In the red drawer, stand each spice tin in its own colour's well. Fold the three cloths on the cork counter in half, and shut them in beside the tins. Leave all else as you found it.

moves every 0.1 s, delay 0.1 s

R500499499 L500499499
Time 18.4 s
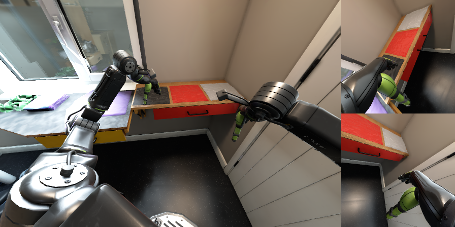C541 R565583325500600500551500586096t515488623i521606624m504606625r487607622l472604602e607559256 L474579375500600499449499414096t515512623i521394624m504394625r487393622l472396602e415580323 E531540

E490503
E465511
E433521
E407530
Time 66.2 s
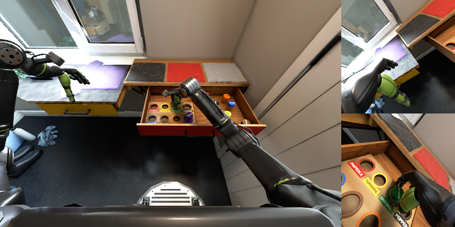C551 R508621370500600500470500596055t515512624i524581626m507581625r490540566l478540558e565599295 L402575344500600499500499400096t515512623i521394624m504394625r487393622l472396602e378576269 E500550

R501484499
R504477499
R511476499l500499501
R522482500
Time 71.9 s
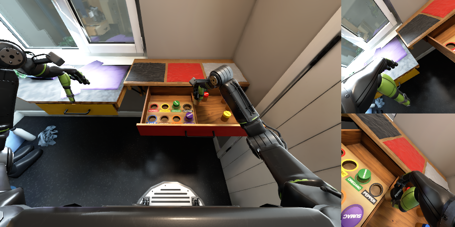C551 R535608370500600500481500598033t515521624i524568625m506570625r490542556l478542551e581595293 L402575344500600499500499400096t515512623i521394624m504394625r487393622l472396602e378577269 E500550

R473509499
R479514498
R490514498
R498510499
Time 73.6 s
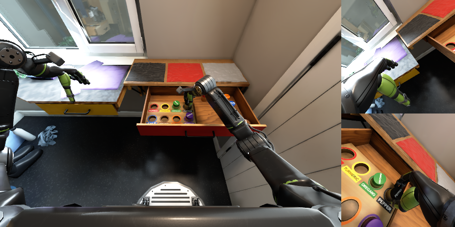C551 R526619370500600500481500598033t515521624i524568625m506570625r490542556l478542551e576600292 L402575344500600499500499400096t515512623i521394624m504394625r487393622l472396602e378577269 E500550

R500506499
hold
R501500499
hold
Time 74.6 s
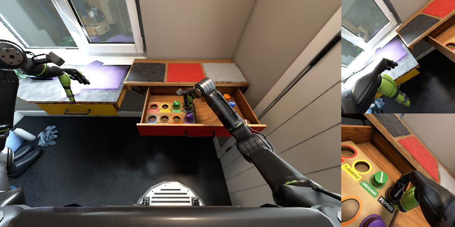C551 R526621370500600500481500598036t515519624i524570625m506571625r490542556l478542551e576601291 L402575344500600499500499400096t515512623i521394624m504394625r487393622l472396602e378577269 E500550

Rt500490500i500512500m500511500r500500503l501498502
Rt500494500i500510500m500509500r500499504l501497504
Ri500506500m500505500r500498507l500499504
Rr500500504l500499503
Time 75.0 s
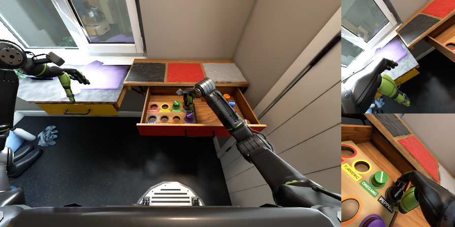C551 R526621370500600500481500598054t515512624i524581625m506581625r490541559l479540554e576601291 L402575344500600499500499400096t515512623i521394624m504394625r487393622l472396602e378577269 E500550

Rr500500504
Rr500500502l500500502
Rr500500502l500500502
Rr500500502
Rl501500502
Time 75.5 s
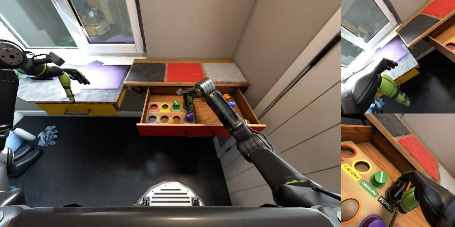C551 R526621370500600500481500598055t515512624i524581625m506581625r490541566l479539558e576601291 L402575344500600499500499400096t515512623i521394624m504394625r487393622l472396602e378577269 E500550

Rr500499501
R500498499
R500492499l500500501
R501484499
R505478498
R511477496
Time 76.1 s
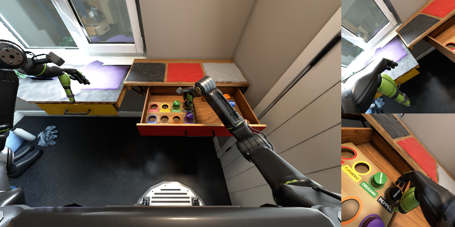C551 R526617370500600500481500598055t515512624i524581625m506581625r490540566l479539559e576599293 L402575344500600499500499400096t515512623i521394624m504394625r487393622l472396602e378577269 E500550

R521482493500503500500e516494499
R529489490500506500500
R533495488500510500500
R533498487500514501500
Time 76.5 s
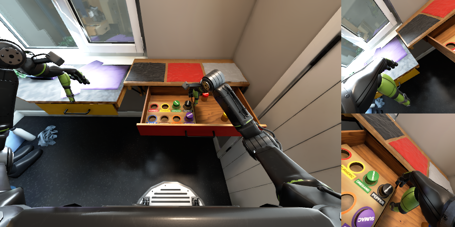C551 R535610367500600500487500599055t515512624i524581625m506581625r490540566l479539559e583598290 L402575344500600499500499400096t515512623i521394624m504394625r487393622l472396602e378576270 E500550

R533499487500515501500
R534499488500515500500
R534500488499515500500
R535500487499515500500
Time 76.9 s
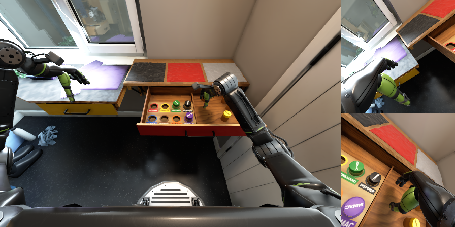C551 R550610361499600501509499600055t515512624i524581625m506581625r490540566l479539559e590600284 L402575344500600499500499400096t515512623i521394624m504394625r487393622l472396602e378576270 E500550

R534499487500515500500
R534500487500515499500
R534500488500515500500
R533500488500515500500
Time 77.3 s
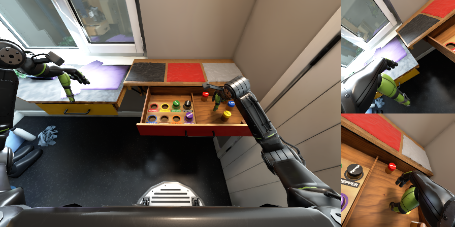C551 R564610356500600501531499595055t515512624i524581625m506581625r490540566l479539559e596601278 L402575344500600499500499400096t515512623i521394624m504394625r487393622l472396602e378576270 E500550

R532504488499511500500
R530509489500507500500
R521516492500503500500e514501481
R511521495
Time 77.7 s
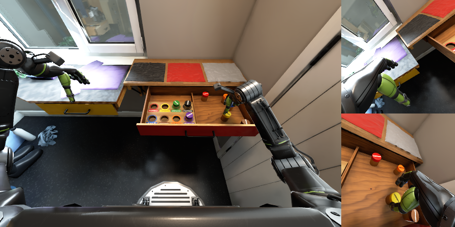C551 R577613351500600501545499589055t515512624i524581625m506581625r490540566l479539559e602601271 L402575344500600499500499400096t515512623i521394624m504394625r487393622l472396602e378576270 E500550

R504522498
R501518499
R500509500
hold
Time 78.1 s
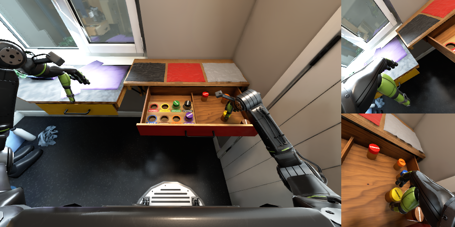C551 R579622351500600500545500589055t515512624i524581625m506581625r490540566l479539559e603603267 L402575344500600499500499400096t515512623i521394624m504394625r487393622l472396602e378577270 E500550

R499499499
hold
Rt500505500i500495500m500495500
hold
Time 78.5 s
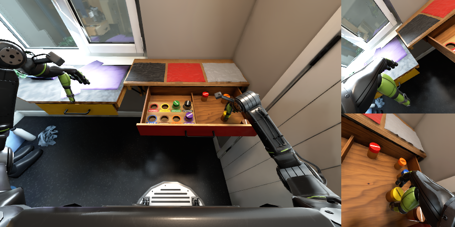C551 R578622351500600501545500589054t515512624i524581625m506581625r490540566l479539559e603603267 L402575344500600499500499400096t515512623i521394624m504394625r487393622l472396602e378577270 E500550

Rt500505500i500495500m500495500
Rt500504500i500495500m500495500
Rt500504500i500495500m500495500
Rt500504500i500495500m500495500
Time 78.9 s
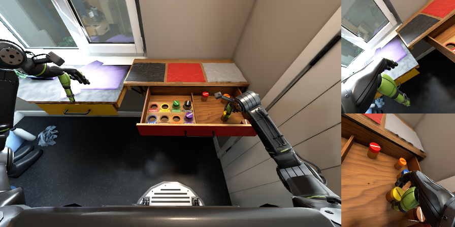C551 R578622351500600500545500589041t515518624i524574625m506574625r490540566l479539559e603603267 L402575344500600499500499400096t515512623i521394624m504394625r487393622l472396602e378577270 E500550

Rt500504500i500495500m500496500
Rt500499500i500495500m500500501
Ri500495500m500501500
Ri499495500
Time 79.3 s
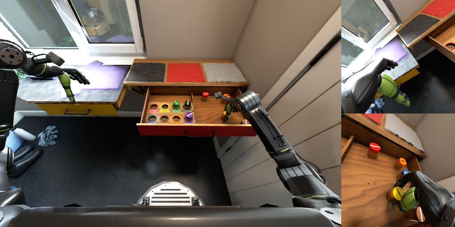C551 R578622351500600501545500589036t515519624i524568625m506572626r490540566l479539559e603603267 L402575344500600499500499400096t515512623i521394624m504394625r487393622l472396602e378577270 E500550

Rt500508499i499498499m500496499
Rt501513498i499498499m500494499r500500497l500500497
Rt501511498i500499499m500496499l501500497
Rt501510499i500496499m500496499r500500497
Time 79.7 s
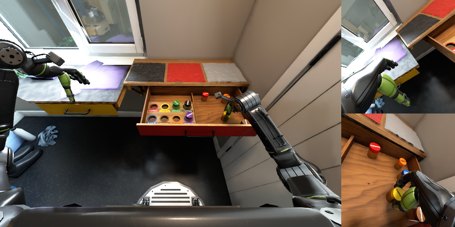C551 R578622351500600501545500589034t515521624i524568625m506571625r490540564l478540558e603603267 L402575344500600499500499400096t515512623i521394624m504394625r487393622l472396602e378577270 E500550

Rt501511498i499494499m500494498r500500497l501501498
Rl500500498
Rt500511498r500500497l500500498
R501498500r500500497l500500498
R501492500l500501498
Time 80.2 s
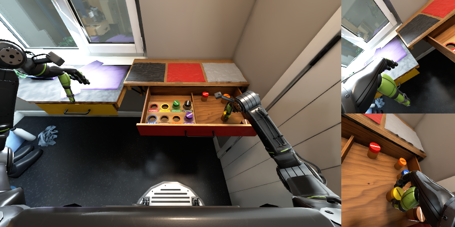C551 R578622351500600501545500589033t515521624i524567625m507571625r490540560l479540554e603603267 L402575344500600499500499400096t515512623i521394624m504394625r487393622l472396602e378577270 E500550

R501483499r500501497l500501498
R500474499
R500470499
R496468500t501512497r499501499l500501499
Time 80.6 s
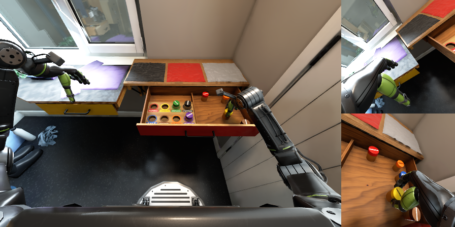C551 R578614351500600501545499589033t515521624i524567625m507571625r490541557l478541552e603601271 L402575344500600499500499400096t515512623i521394624m504394625r487393622l472396602e378577270 E500550

R491470502t501514497i499493498m499493498
R481477504500498500500t501516497m499492498r500502499
R472486505500496500500i499492498
R468493506500494500500m500492497
